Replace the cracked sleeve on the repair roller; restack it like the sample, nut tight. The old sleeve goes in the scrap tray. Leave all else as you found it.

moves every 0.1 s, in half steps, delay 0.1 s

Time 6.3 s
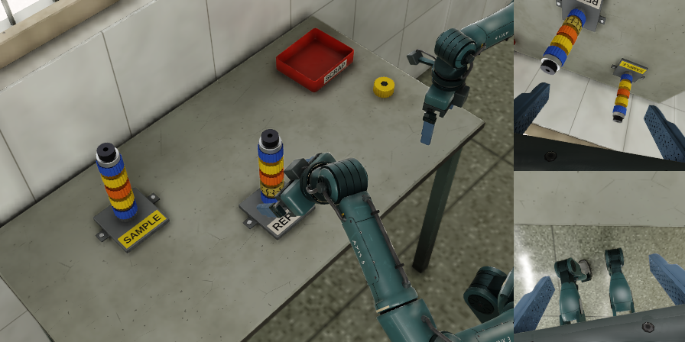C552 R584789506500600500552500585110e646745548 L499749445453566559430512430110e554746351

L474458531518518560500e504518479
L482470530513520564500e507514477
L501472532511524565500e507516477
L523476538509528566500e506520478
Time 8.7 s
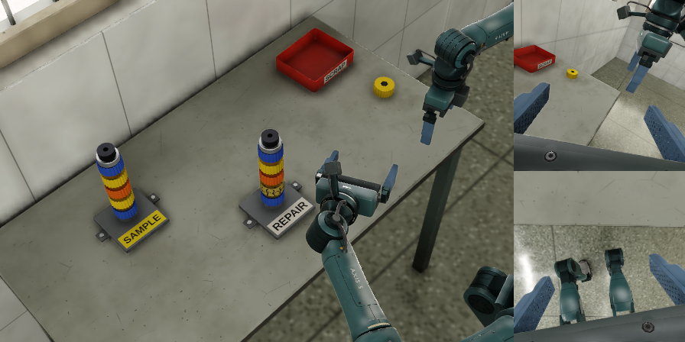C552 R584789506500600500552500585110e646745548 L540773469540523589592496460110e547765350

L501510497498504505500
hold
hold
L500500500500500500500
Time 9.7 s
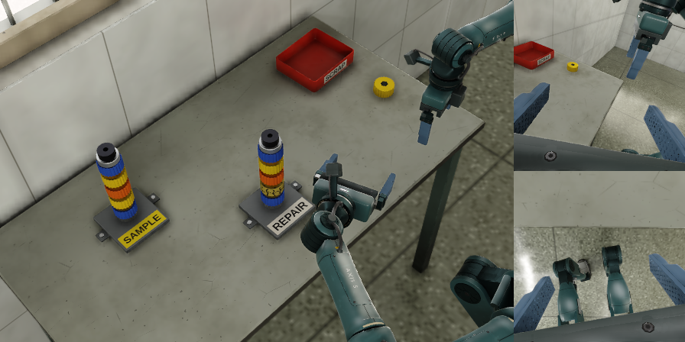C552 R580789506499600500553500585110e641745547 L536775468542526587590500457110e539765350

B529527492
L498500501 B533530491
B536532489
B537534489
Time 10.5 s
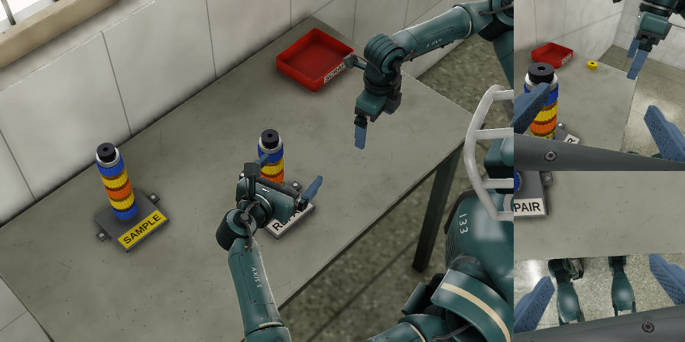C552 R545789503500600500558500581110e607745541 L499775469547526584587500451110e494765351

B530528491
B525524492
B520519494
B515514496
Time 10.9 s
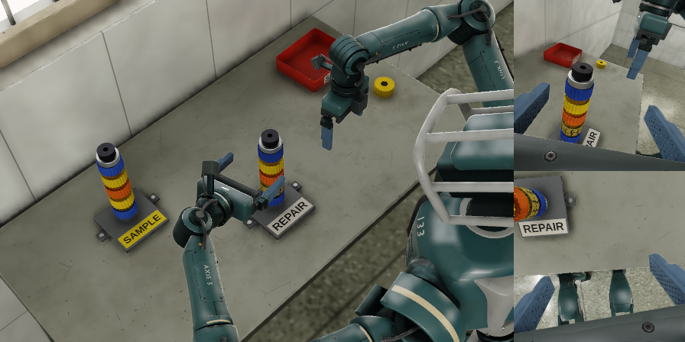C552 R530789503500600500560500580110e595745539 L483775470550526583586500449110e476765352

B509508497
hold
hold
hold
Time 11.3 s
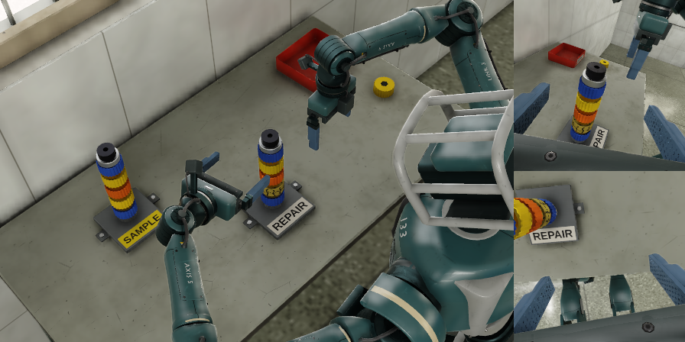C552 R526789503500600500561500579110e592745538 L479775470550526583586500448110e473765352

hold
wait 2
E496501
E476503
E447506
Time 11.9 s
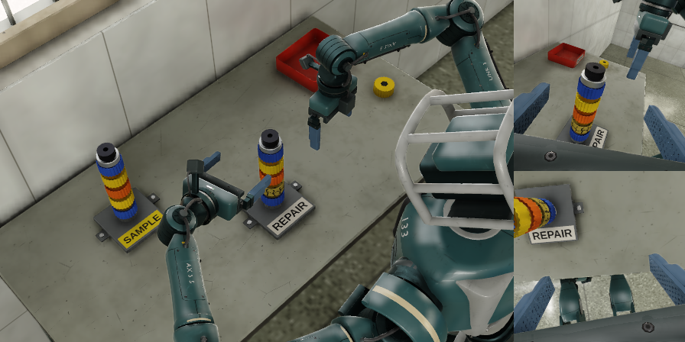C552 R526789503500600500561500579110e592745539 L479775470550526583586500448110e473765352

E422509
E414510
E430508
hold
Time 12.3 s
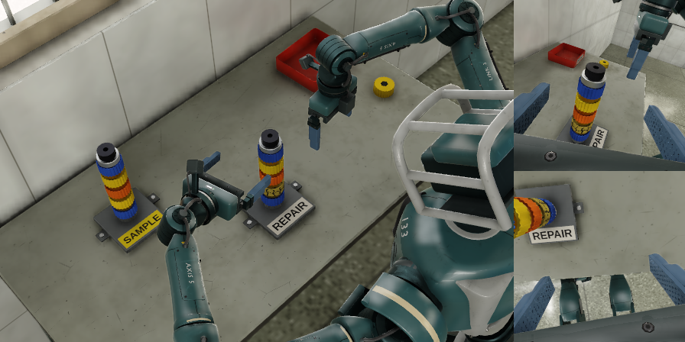C552 R526789503500600500561500579110e592745539 L479775470550526583586500448110e473765352

hold
hold
hold
hold
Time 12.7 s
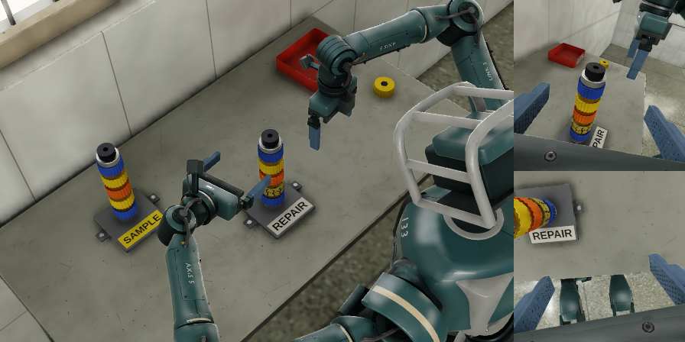C552 R526789503500600500561500579110e592745539 L479775470550526583586500448110e473765352

hold
hold
R496490499500508500460
R491478499500518500460
R484462495500528500460
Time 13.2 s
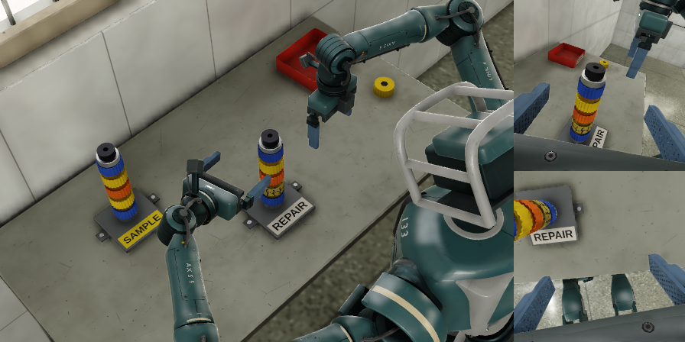C552 R525786503500600500566500575100e591744538 L479775470550526583586500448110e473765352

R473452493500534500460
R449456485500538500463
R427472481500540500500
R406488476500540500500e424482442
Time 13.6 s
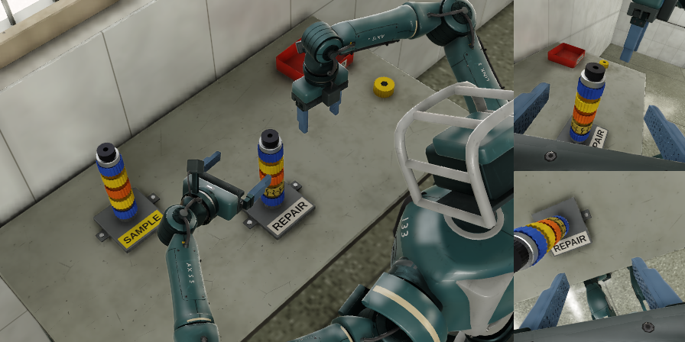C552 R515777500500600500584500554064e582739530 L479775470550526583586500448110e473765352

R398498473500538500500
R410500477502536501500
R429500483502532501500
R458502489500520503500
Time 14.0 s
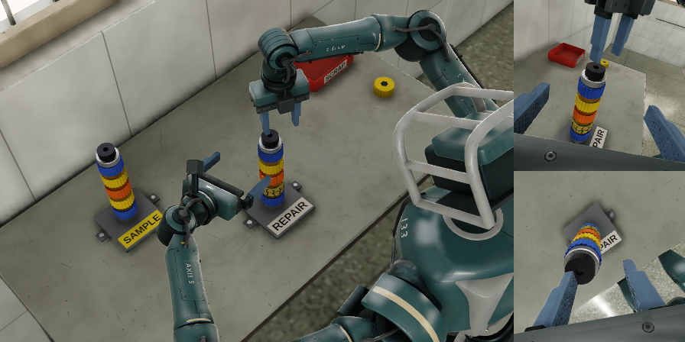C552 R496777495500600500596500529054e566738517 L479775470550526583586500448110e473765352

R484502495500514503500
R494500501500546500500
R499500502500586500500
R500500500500604500500e510480490
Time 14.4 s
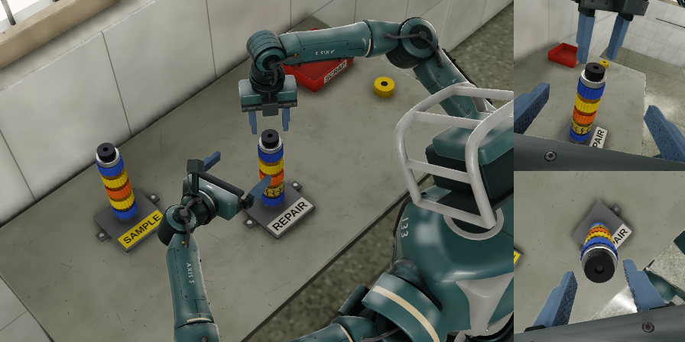C552 R493777495500600500600500492054e564737514 L479775470550526583586500448110e473765352

R501500498500606500500
R501500498502606501500
R500500500502606501500
R500498500500606500500e506480485
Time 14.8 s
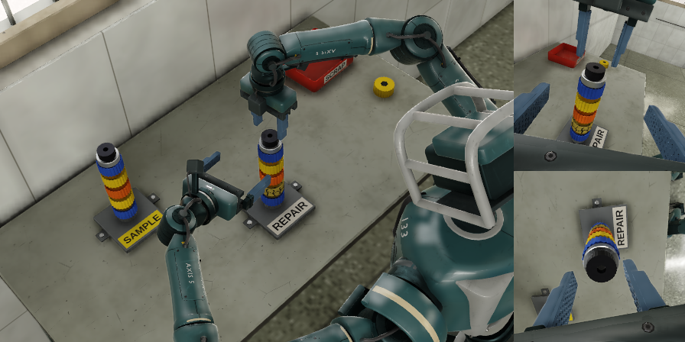C552 R493777494500600501564501423054e566733512 L479775470550526583586500448110e473765352

R500500500500608500500
R500500500500608500500
R500500500500608500500
R500500500500608500500e506480478
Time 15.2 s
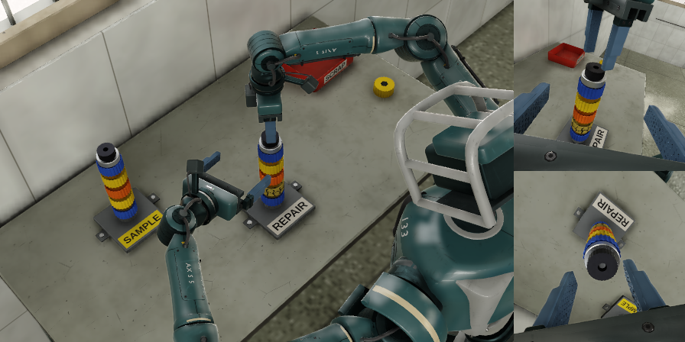C552 R493777494500600500487500401054e567729509 L479775470550526583586500448110e473765352

R500500500502606501500
R500500500500606500500
R500500500500606500500
R500498500500608500500e502492487
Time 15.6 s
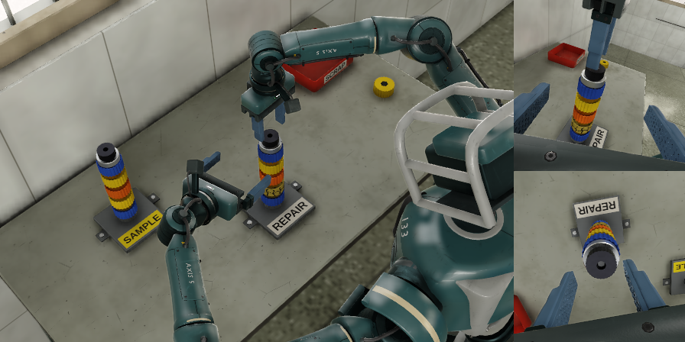C552 R493777495500600500419500441054e568726504 L479775470550526583586500448110e473765352

R501500498500606500500e500500500
R500500500500608500500e499500502
R499500502500606500500e500500500
R500500500500608500500e500500500
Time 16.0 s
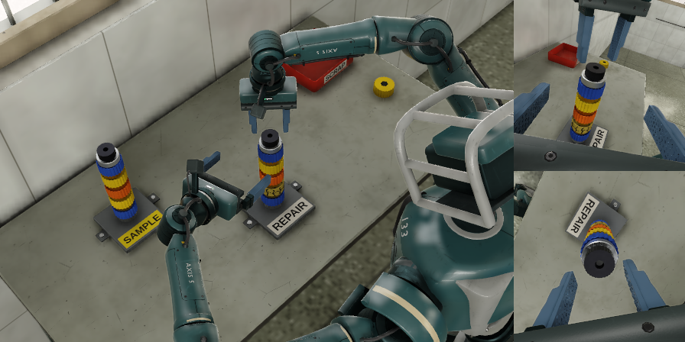C552 R493777494500600500402500518054e568725503 L479775470550526583586500448110e473765352

R500500500500608500500e500498497
R500500500500608500500
R500500500500598500500
R501500498501560498500
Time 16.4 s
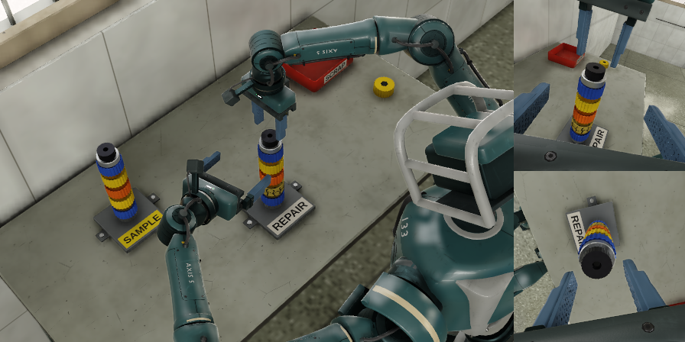C552 R493777494499600500443500582054e568724501 L479775470550526583586500448110e473765352

R500500500500522500500
R500500500500504500500
hold
R500502500
R500510500
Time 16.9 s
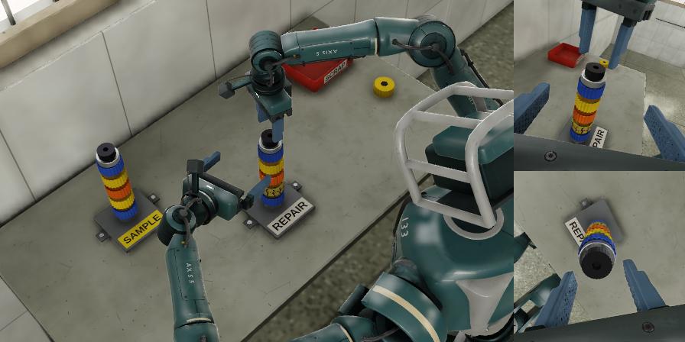C552 R493777494500600500452500588054e568723500 L479775470550526583586500448110e473765352

R500522497
R500530497
R501530496
R500520497
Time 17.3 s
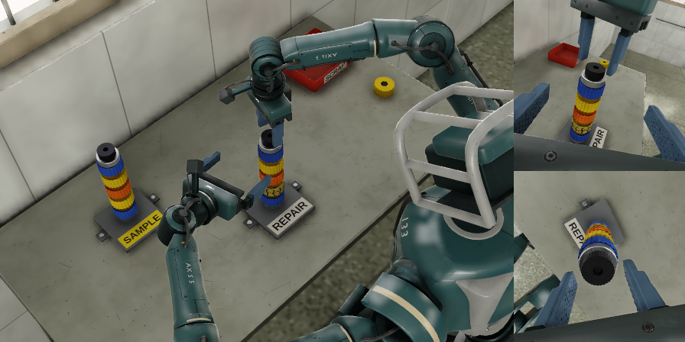C552 R493782494500600500452500588054e568724501 L479775470550526583586500448110e473765352

R500510500
R500504500
hold
hold
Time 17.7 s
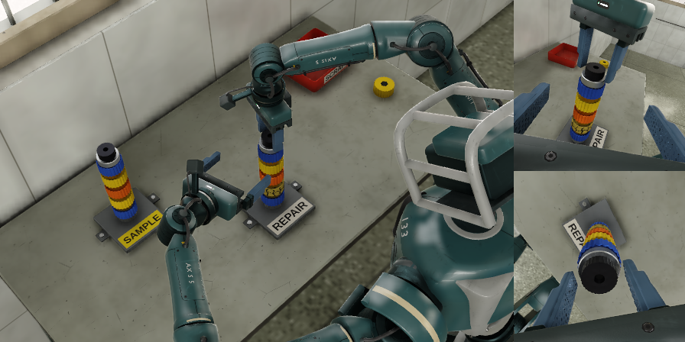C552 R493784494500600500452500588054e568724501 L479775470550526583586500448110e473765352

R500500500500500500460
R500500500500500500460
R500500500500500500460
R500500500500500500460
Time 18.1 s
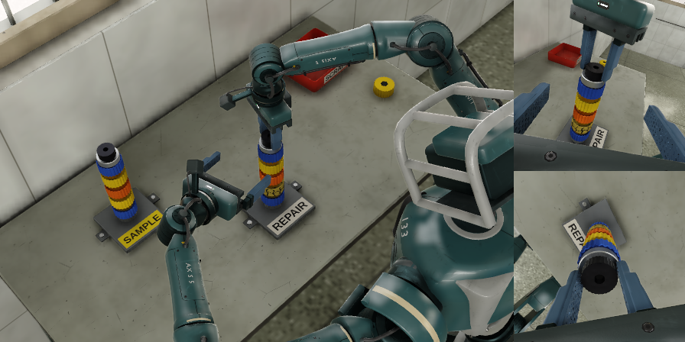C552 R493784494500600500452500588037e568724501 L479775470550526583586500448110e473765352

hold
hold
R500500500498476499500
R500500500498434499500
R500500500498406499500
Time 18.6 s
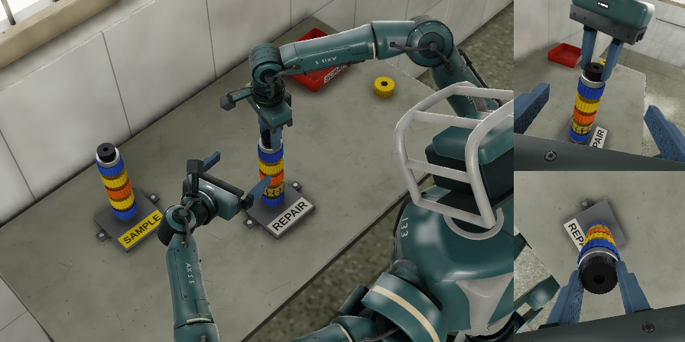C552 R493784494500600500440499580037e568725503 L479775470550526583586500448110e473765352

R500500500498398499500
R500500500498396499500
R500500500498396499500
R500500500498396499500
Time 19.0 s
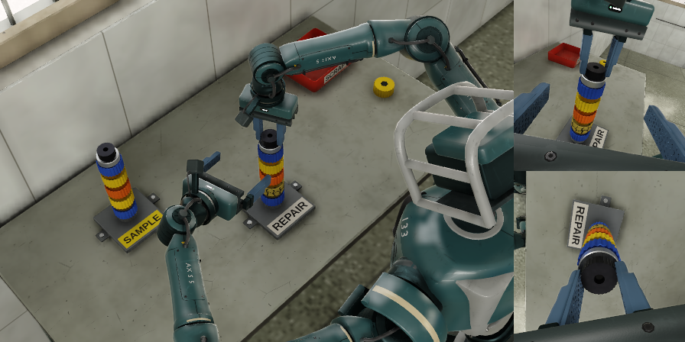C552 R493784494500600500401499515037e567730509 L479775470550526583586500448110e473765352

R500500500498396499500e497516515
R501500498498398499500
R503500500498396499500
R502500501498396499500
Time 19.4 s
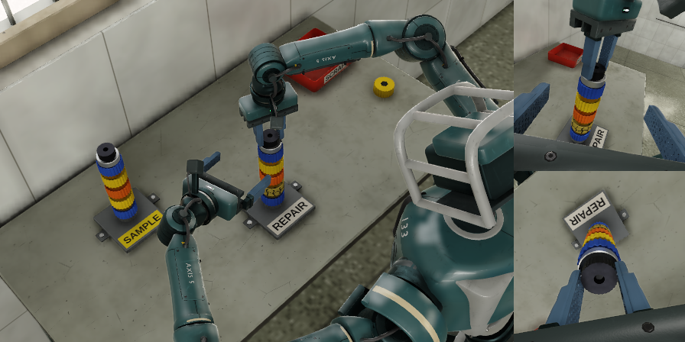C552 R493784494499600500414500449037e566732512 L479775470550526583586500448110e473765352

R502500501498396499500
R502500501498396499500
R502500501500396497500
R502500501500396497500
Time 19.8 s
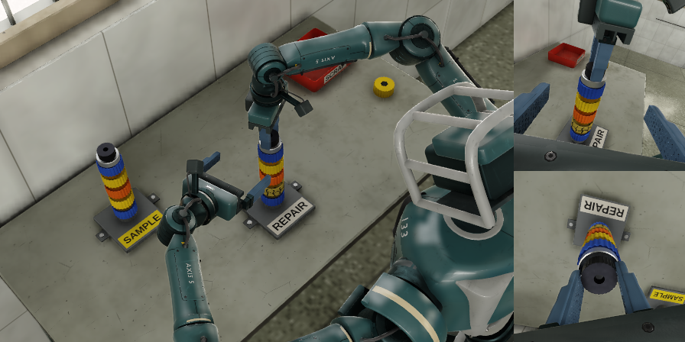C552 R493784494499600500485500401037e565738516 L479775470550526583586500448110e473765352

R502500501501396498500e495512506
R502500501501398498500
R502500501501396498500
R502500501501396498500
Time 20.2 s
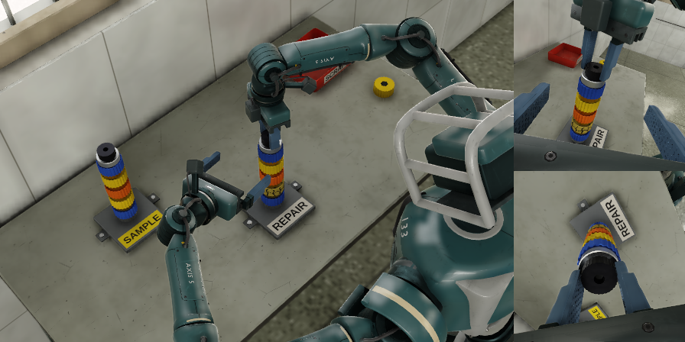C552 R493784493499600500559500419037e564742518 L479775470550526583586500448110e473765352

R502500501501396498500
R502500501500396500500
R500500503500396500500
R500500503500396500500e496510502
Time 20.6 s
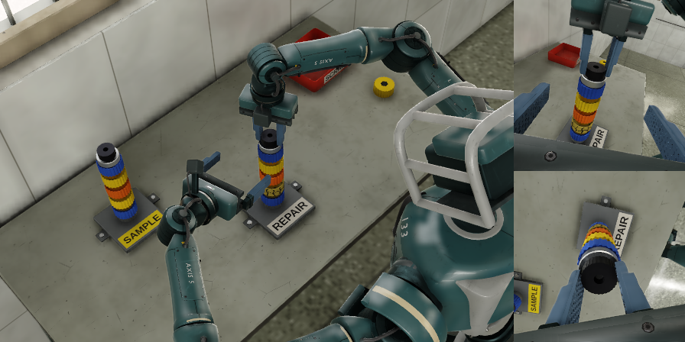C552 R493784493500600500599500486037e562746520 L479775470550526583586500448110e473765352

R500500503500398500500
R500500503500398500500
R500500503500396500500
R500500503500396500500
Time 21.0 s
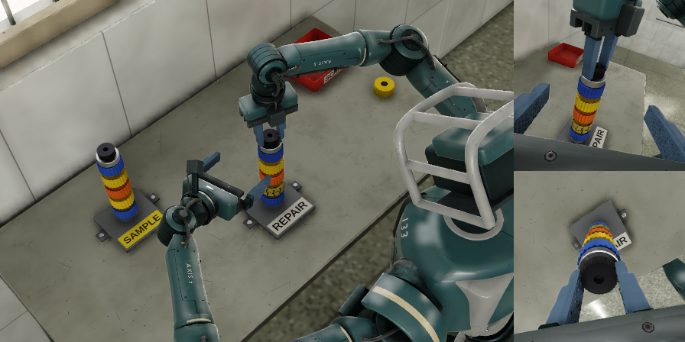C552 R493784493500600500580500559037e561749521 L479775470550526583586500448110e473765352

R500500503500396500500
R500500503500396500500
R499500502500396500500
R499500502500420500500e497504500
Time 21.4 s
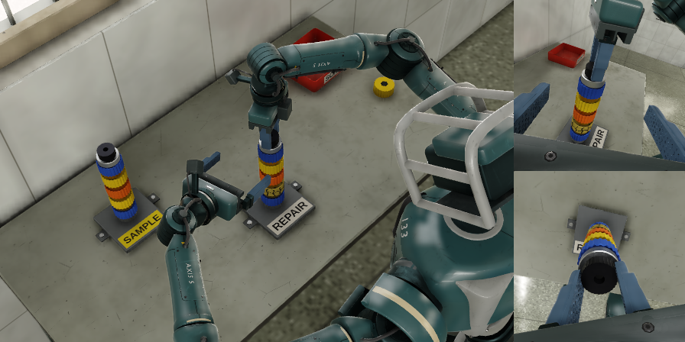C552 R493784493500600500514500599037e560752521 L479775470550526583586500448110e473765352

R499500502500462500500
hold
hold
hold
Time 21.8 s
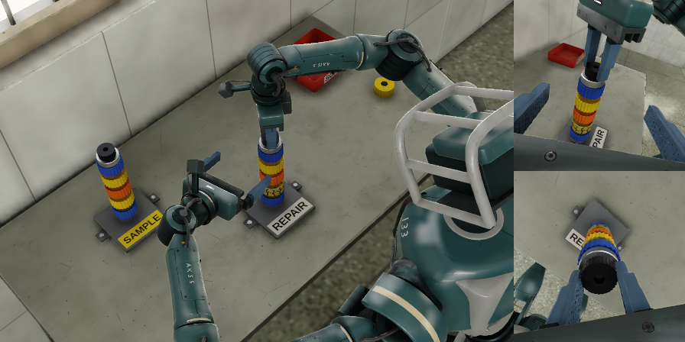C552 R493784494500600500487500599037e560752521 L479775470550526583586500448110e473765352

R499500502500502500511
hold
hold
hold
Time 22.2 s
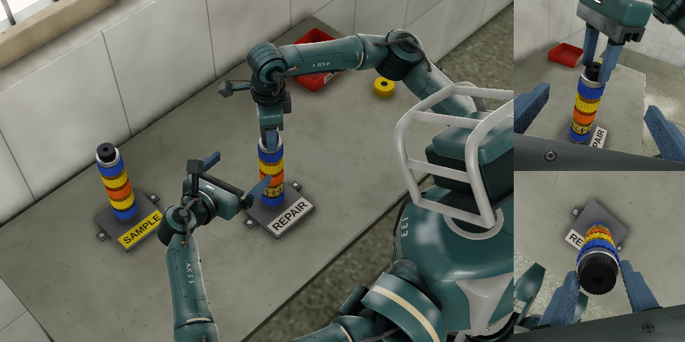C552 R493784494500600500488500599048e560752521 L479775470550526583586500448110e473765352

R501500498500524500500
R501500498500568500500
R500500500500598500500
R500500500500606500500
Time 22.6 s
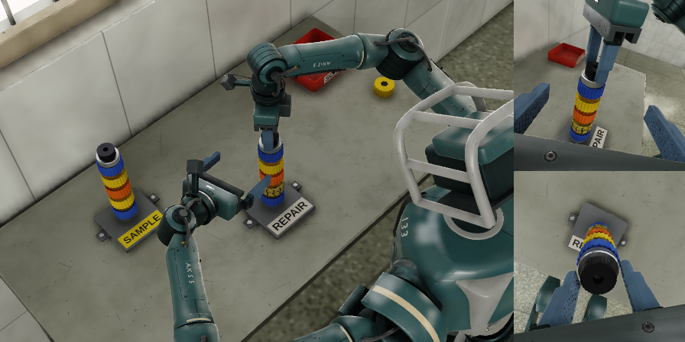C552 R493784494500600500530500595048e560750521 L479775470550526583586500448110e473765352

R500500500500610500500e508482496
R500500500500610500500
R500498500500608500500
R500498500500608500500
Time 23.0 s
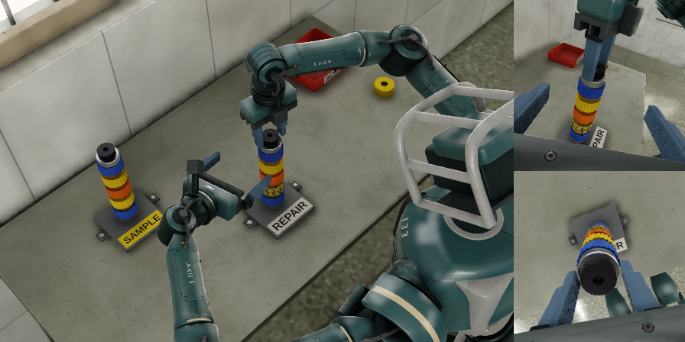C552 R493784494500600500591500542048e562747520 L479775470550526583586500448110e473765352

R500500500500610500500
R498500499500608500500e508480493
R500500500500608500500
R500500500502608501500
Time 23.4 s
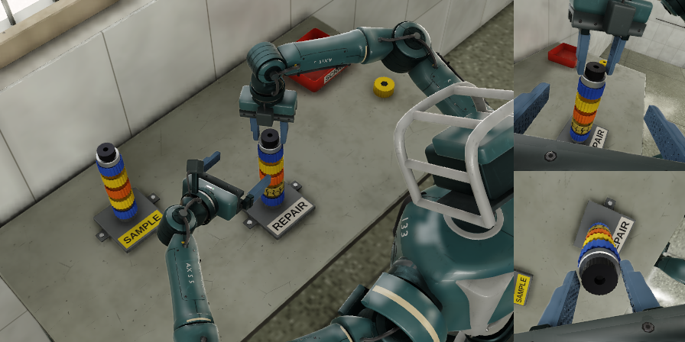C552 R493784494500600500593500462048e563743519 L479775470550526583586500448110e473765352

R500500500500608500500
R500500500500608500500
R500498500500610500500
R501500498500608500500e505478486
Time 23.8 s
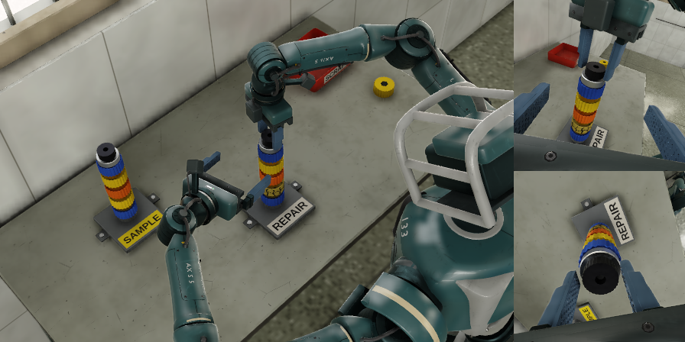C552 R493784494500600500535500406048e564740518 L479775470550526583586500448110e473765352

R500500500500608500500
R500500500501608498500
R500500500501608498500
R500498500500608500500
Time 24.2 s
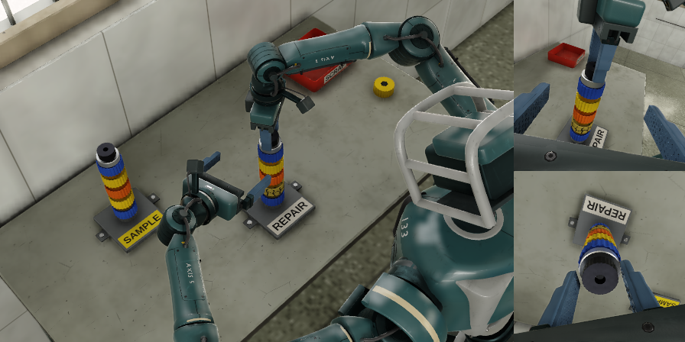C552 R493784494500600500456500410048e565736514 L479775470550526583586500448110e473765352

R500498500500608500500e507476483
R500500500500610500500
R501500498500608500500
R500500500501608498500
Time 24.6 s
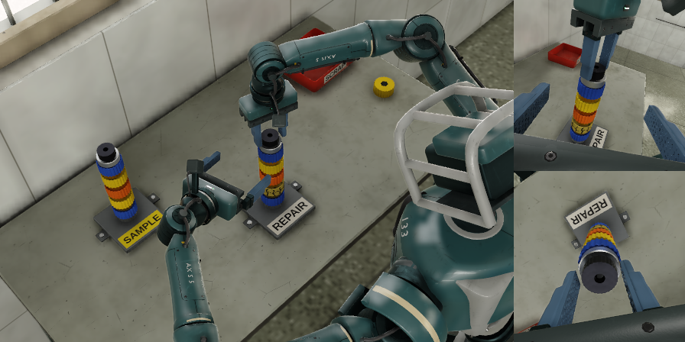C552 R493784494500600500404500472048e567731511 L479775470550526583586500448110e473765352

R500500500501608498500
R500500500502608501500
R500500500502608501500e506478472
R500498500500610500500
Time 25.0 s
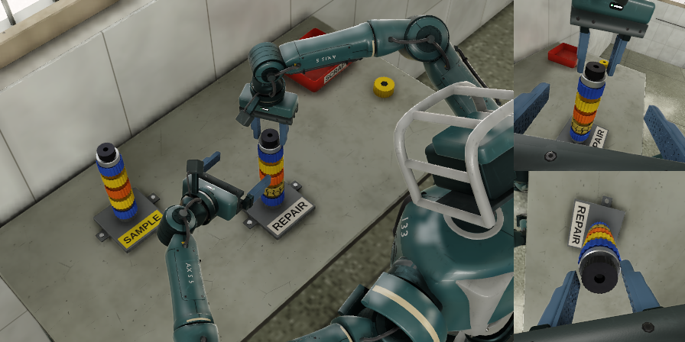C552 R493784494500600500414500551048e568727506 L479775470550526583586500448110e473765352

R500498500500584500500
R500500500500540500500
hold
R500500500
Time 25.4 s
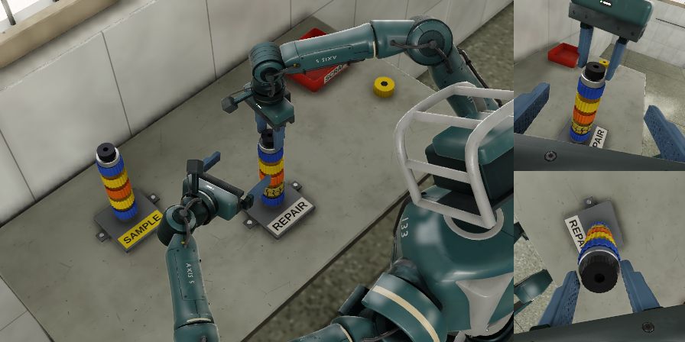C552 R493783494500600500440500580048e568725503 L479775470550526583586500448110e473765352

hold
R500500500500498500460
R500500500500500500460
R500500500500500500460
R500500500500500500490
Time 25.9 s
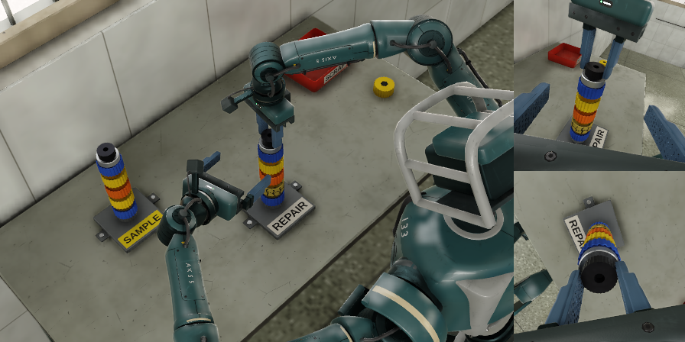C552 R493783494500600500440500580037e568725503 L479775470550526583586500448110e473765352

R500500500500474500490
R500500500500432500490
R500500500498402499500
R500500500498392499500
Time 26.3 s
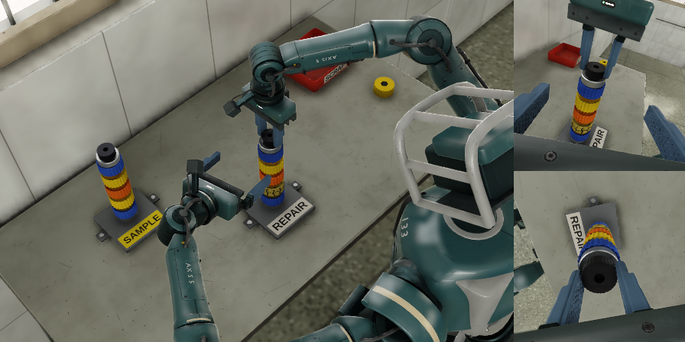C552 R493783494500600500417500555037e567728506 L479775470550526583586500448110e473765352

R500500500498390499500e496516519
R500500500498390499500
R500500500498392499500
R501500498498392499500
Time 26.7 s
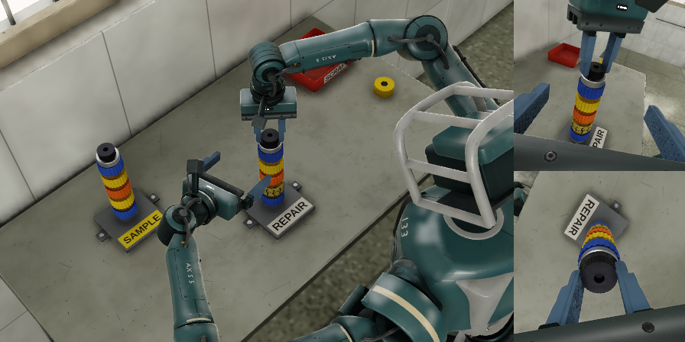C552 R493783494500600500403500475037e566732511 L479775470550526583586500448110e473765352

R503500500498390499500
R503500500498390499500
R502500501498390499500
R502500501498392499500
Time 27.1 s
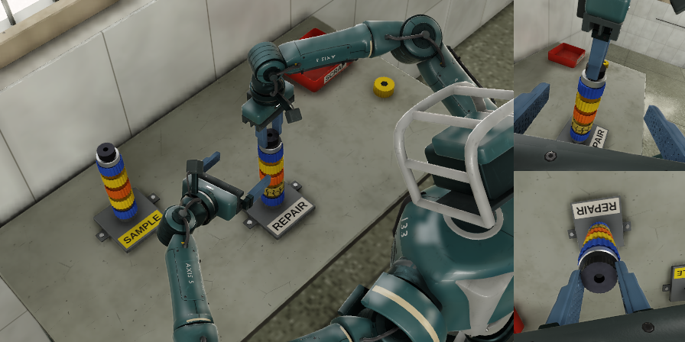C552 R493783494499600500452500412037e565736515 L479775470550526583586500448110e473765352

R502500501498390499500e496516509
R502500501498390499500
R502500501500392500500
R502500501500390500500
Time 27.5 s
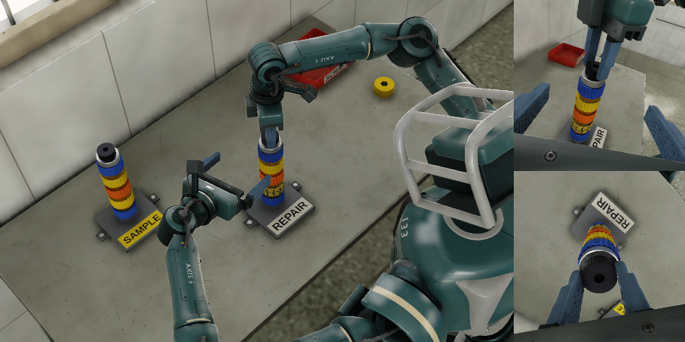C552 R493783493499600500533500406037e564740517 L479775470550526583586500448110e473765352

R502500501501392498500
R502500501500392500500
R502500501500390500500
R500500503500392500500e495510504
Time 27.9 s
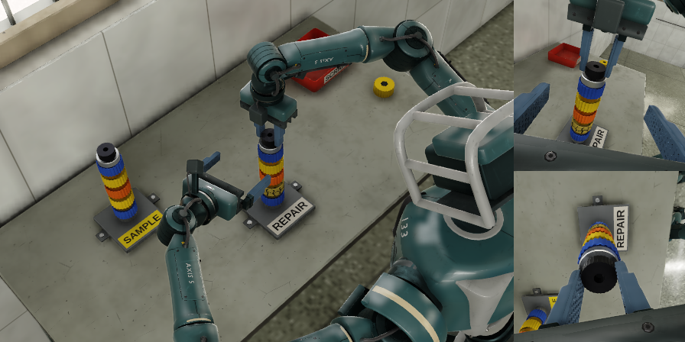C552 R493783493499600500592500460037e563745519 L479775470550526583586500448110e473765352

R500500503500390500500
R500500503500392500500
R500500503500390500500
R500500503500390500500
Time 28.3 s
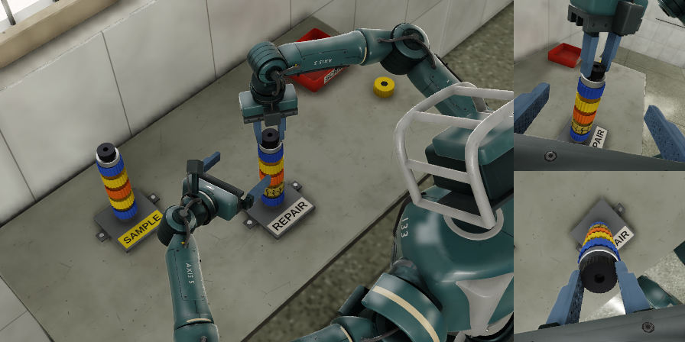C552 R493783493500600500591500541037e561748520 L479775470550526583586500448110e473765352

R500500503500392500500
R500500503500392500500
R500500503500390500500
R499500502500390500500
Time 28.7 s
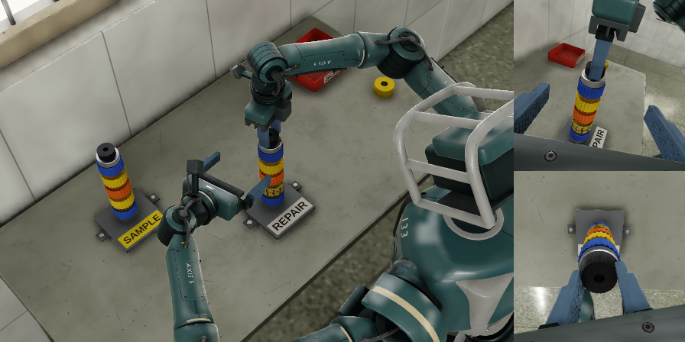C552 R493783493500600500541500591037e560750521 L479775470550526583586500448110e473765352

R499500502500416500500e498502499
R499500502500460500500
hold
hold
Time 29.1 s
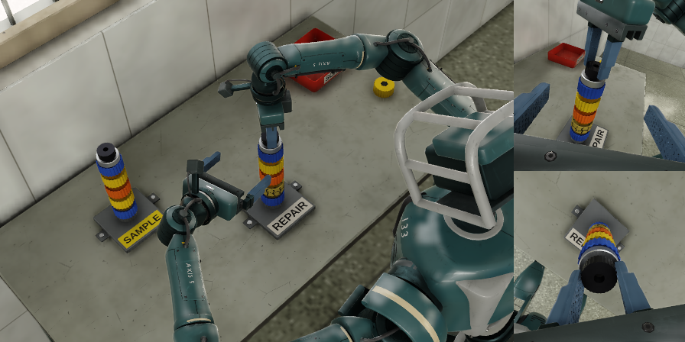C552 R493783494500600500483500599037e560751521 L479775470550526583586500448110e473765352

R499500502500500500511
hold
hold
hold
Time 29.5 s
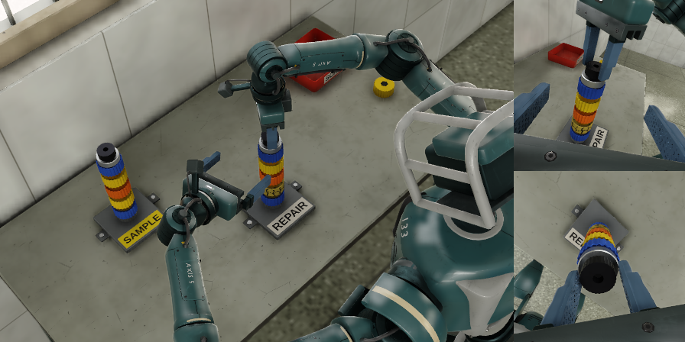C552 R493783494500600500483500599048e560751521 L479775470550526583586500448110e473765352

R501500498500508500500
R501500498500546500500
R500500500500586500500
R500500500500604500500
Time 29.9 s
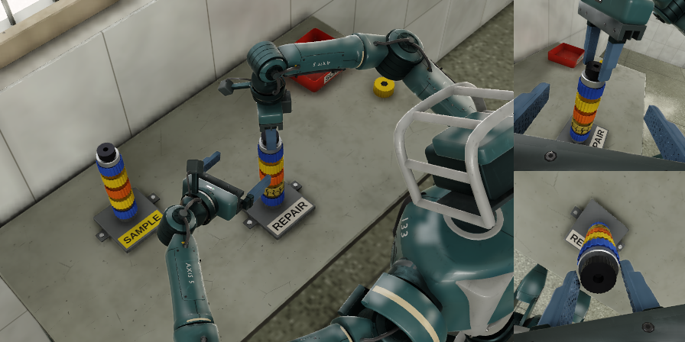C552 R493783494500600500507500600048e560750521 L479775470550526583586500448110e473765352

R500500500500608500500
R500500500500608500500
R500500500500608500500e506482495
R500500500500608500500
